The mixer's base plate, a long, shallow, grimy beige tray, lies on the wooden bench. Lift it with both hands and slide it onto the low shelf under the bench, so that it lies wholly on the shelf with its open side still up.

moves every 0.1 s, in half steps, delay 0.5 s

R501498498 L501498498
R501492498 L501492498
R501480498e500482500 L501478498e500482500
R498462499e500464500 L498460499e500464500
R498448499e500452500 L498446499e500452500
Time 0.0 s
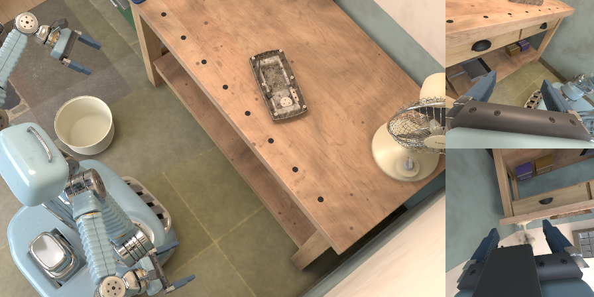C569 R481854301578546542454498589094e408842350 L402855466583553480480495402094e328841403

R498442499e501452498 L498442499e502454501
R501448498e501454498 L501448498e502454501
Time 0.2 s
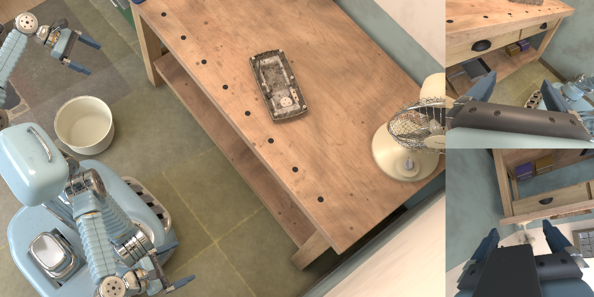C569 R481854301578546542454498589094e408842350 L402855466583553480480495402094e328841403

R501454498e500456500 L501454498e500456500
R501464498e499456502 L501460498e498456499
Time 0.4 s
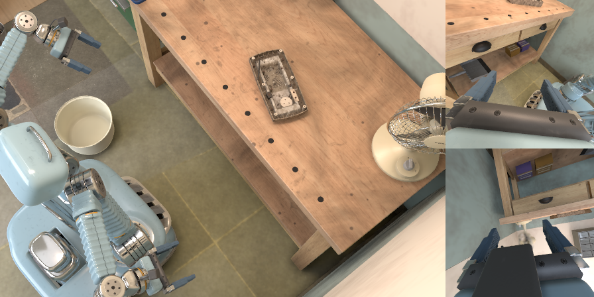C569 R481851301578546542454498589094e408839350 L402851466583553480480495402094e328838404

R501476498e499466502 L501474498e497466498
hold
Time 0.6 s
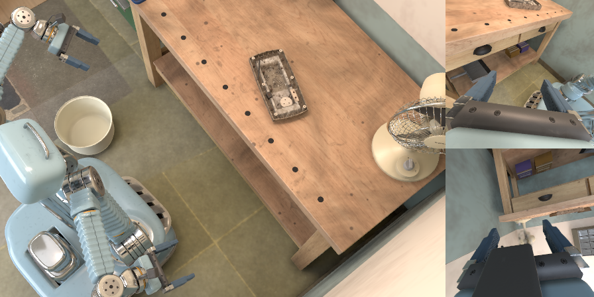C569 R481845301578546542454498589094e408834350 L402845466583553480480495402094e329833404

hold
hold
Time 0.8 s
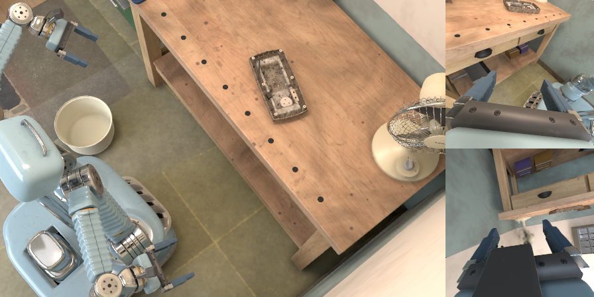C569 R481841301578546542454498589094e409832350 L402842466583553480480495402094e329831404

hold
hold
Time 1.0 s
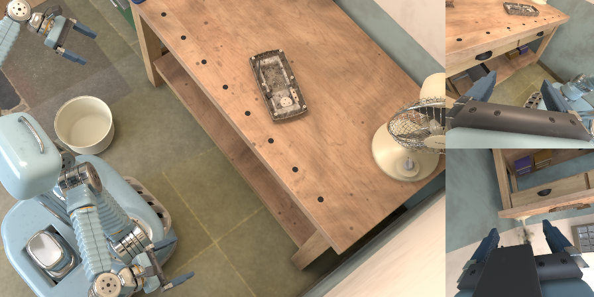C569 R481838301578546542454498589094e408827350 L402838466583553480480495402094e329826404

R507496511493496497460 L504496498500500500460
R517494524483492492460 L508496496500502500460
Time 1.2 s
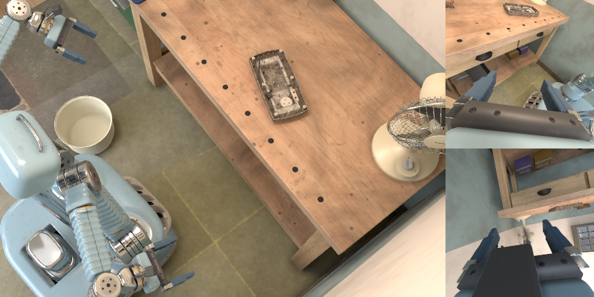C569 R481838301578546542454498589094e408825350 L402838466583553480480495402094e328824403

R530490542472486488460 L514496496502502501460
R541488558460480483460 L517496495502504501460
R551486574451474478460e483520535 L523496493500504503460
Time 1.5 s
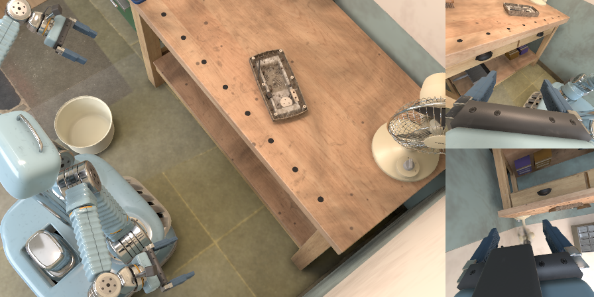C569 R481838301578546542454498589094e408825350 L402838466583553480480495402094e328824403

R558484585445470476500e484520536 L529494492500504503466
R560486589442468474500e488520531 L533494491502504504500
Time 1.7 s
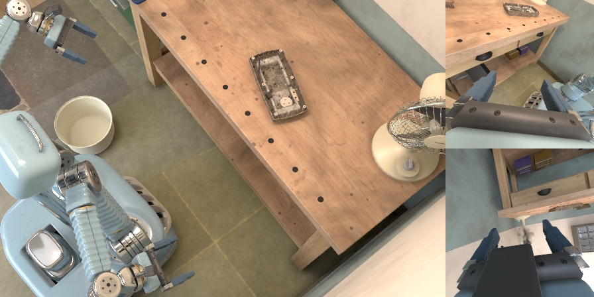C569 R482837302578546542453500588093e408825350 L402838466583553480480495402090e328824403

R561486590439466474500e489518527 L537494492503506502500
R561486590440466475500e493514522 L543494491503508502500
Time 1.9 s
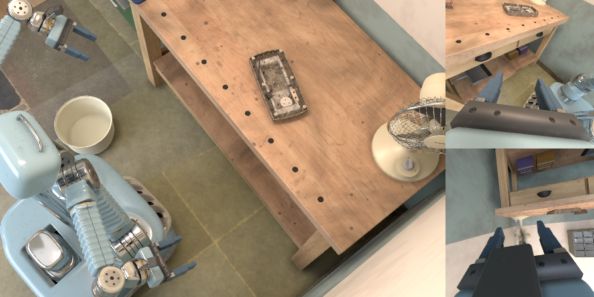C569 R484837306578547541449510586064e407827352 L403838465582553480479495402061e329824404

R561488590440466475500e498508519 L548492487502508504500
R561488587440466475500e503506515 L550494486502508504500
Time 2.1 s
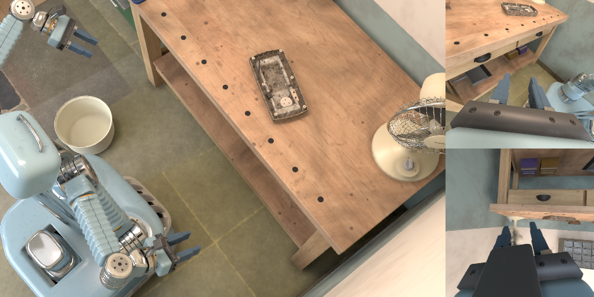C569 R489836313578548540443527578035e405829356 L405838465582554479478495403032e329824405

R561490587442466477500e508504512 L551494487502508504500
R561490590441464478500e517502511 L554494487502510504500
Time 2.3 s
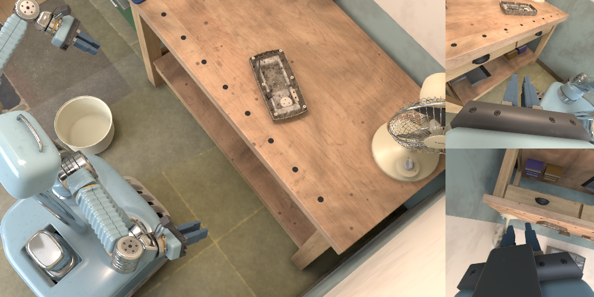C569 R495834322578550538439547564024e404830359 L409838464581555478477495403013e330824406

R561492590441464478500e521498512 L554496487502510504500
R563494588441464478500e527496511 L552496486503508502500
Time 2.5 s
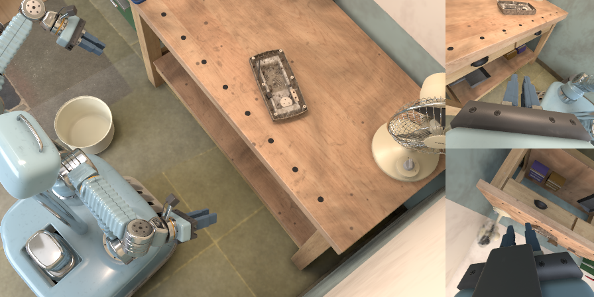C569 R502833331578551537437563545024e403832361 L413837464579556476474496403013e332824408

R561494587442462479500e532496511 L551496487503508502500
R561494587442462479500e540496511 L552496486503508502500
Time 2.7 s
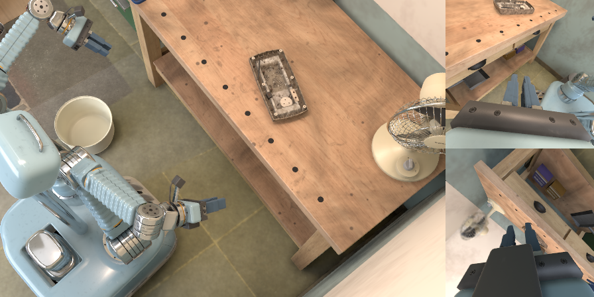C569 R508833340578552535439575523024e403832363 L418837462578558474472496404013e334823410

R562496588441462481500e544496512 L553498488502510504500
R561498587441462481500e550496514 L550496486505510504500
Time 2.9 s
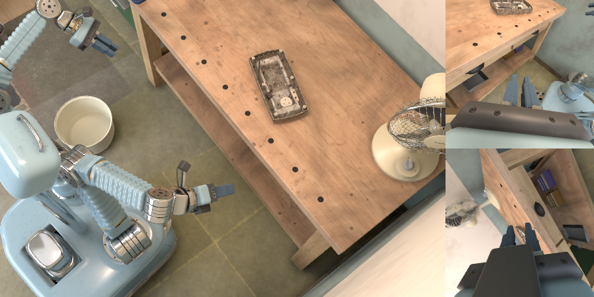C569 R514832349577554534443582499024e405833364 L423837461576559472468496405013e336823413

R562498588443460482500e556498517 L548498487505508504500
R562498588443460482500e562500519 L546498488503506502500
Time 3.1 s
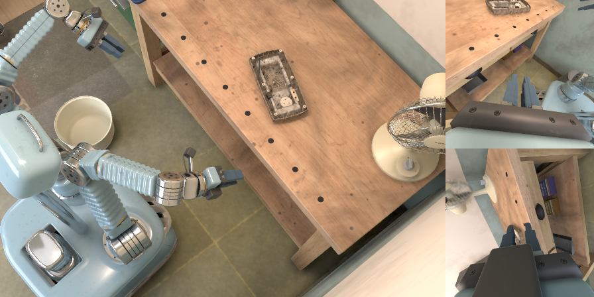C569 R520832359577555532450583475024e407832365 L429837460574560470465496406013e339823416

R561500590443460482500e569504519 L540498491500506503500
R561502590443458482500e573508520 L535498492500506503500
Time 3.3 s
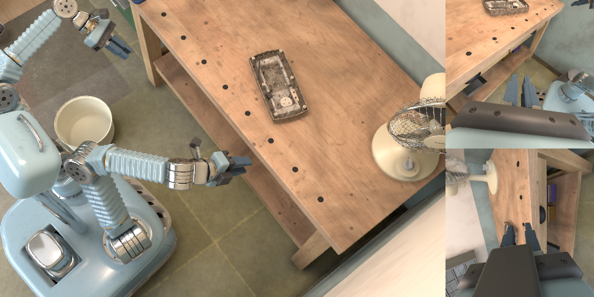C569 R526831368577557530461579453024e411832367 L434837459573561469463497407013e342823419

R561504587443458485500e581514521 L530498491502506501500
R556502578449462487500e580516518 L525498492502504501500
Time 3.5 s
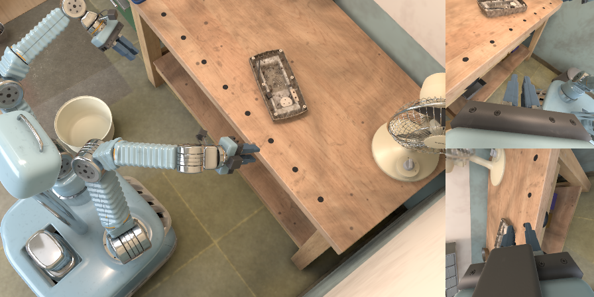C569 R534832379576558528476566429024e419832369 L440837458570563467459498409013e347823423

R549502567456466488500 L521498493502504501500
R537500550466474491500 L515498494
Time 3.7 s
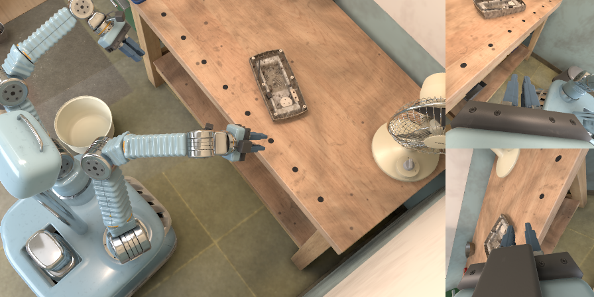C569 R539832386576559527486555417024e422832370 L444837457569564466457498410013e349823424

R525500536478482493500 L511498496502502501500
R513496516488490496500
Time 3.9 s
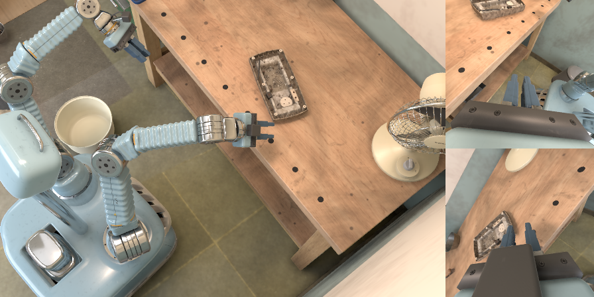C569 R545832395575560526502537407024e430833372 L448837457567565465455497411013e352824426

hold
R500496497
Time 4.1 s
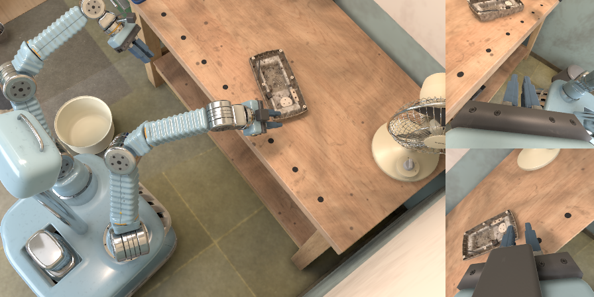C569 R551833404575562524515519403024e438834374 L451837456567565464454498411013e354824427

L500498497
hold
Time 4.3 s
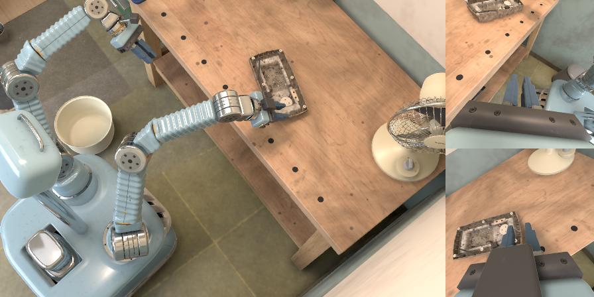C569 R555834409574563523525506403024e444836375 L452837456566566463453498412013e356824428

L500496497
hold
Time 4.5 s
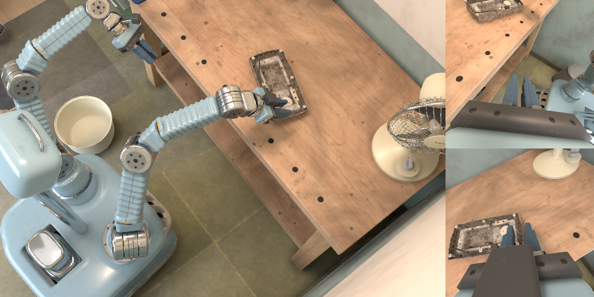C569 R556834412575563523529500404024e447837376 L453837455565566463453498412013e356824429

R501494496
hold
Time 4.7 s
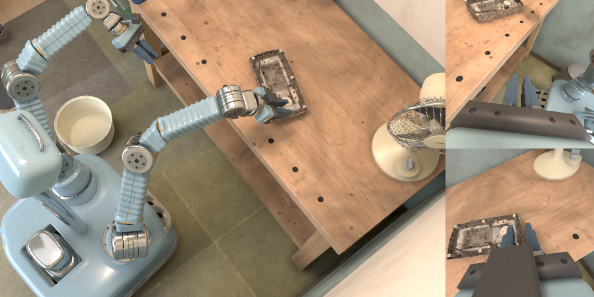C569 R556834412574563523530500405024e447837376 L453837455565566463453498412013e356824429

hold
hold
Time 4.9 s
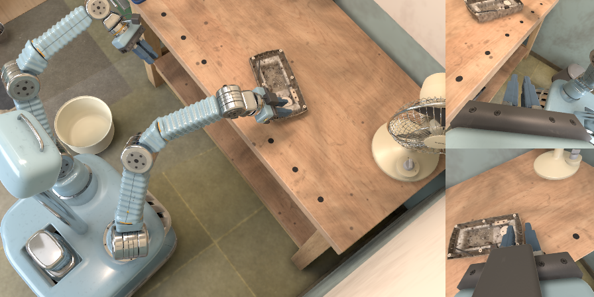C569 R556834412574563523530500405024e447837376 L453837455565566463453498412013e356824428

R509504502
R521514506e516500492
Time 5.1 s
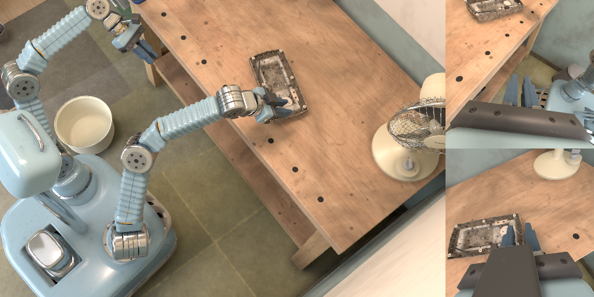C569 R556834412574563523530500405024e447837376 L453837455565566463453498412013e356824428

R529524505e520488475
R527526504e523466442
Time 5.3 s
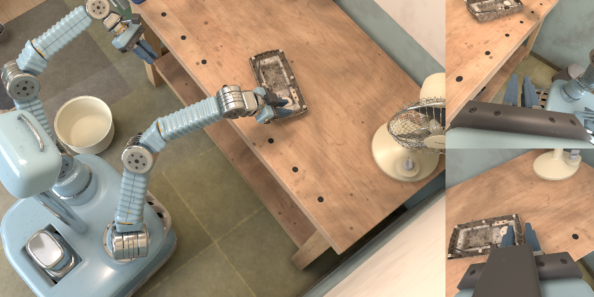C569 R557833412574563523530500405024e447837375 L453837455565566463453498412013e356824428

R518514507501498498500e519466441
Re510480465
hold
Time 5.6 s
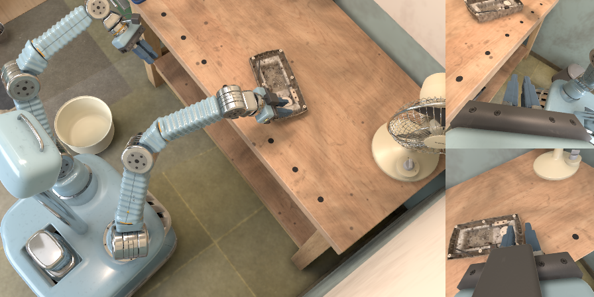C569 R557834412575563523530500405024e448837376 L453837455565566463453498412013e356824428

hold
hold
